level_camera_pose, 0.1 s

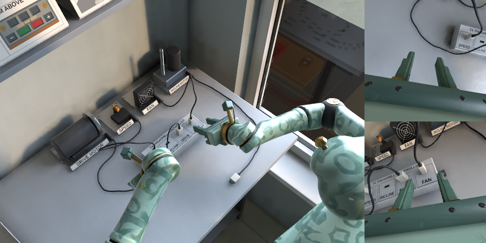R 54 1083 780, -58 55 61, 77 11 63, 46. L -125 1019 540, -31 90 30, 70 0 72, 42. Base. Camera 1162, -1 81 59, 100 1 0
R513771445442555561577511563046 L469755385469590530570500572042 B500500500

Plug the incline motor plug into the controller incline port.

R521769439453570554586524544046
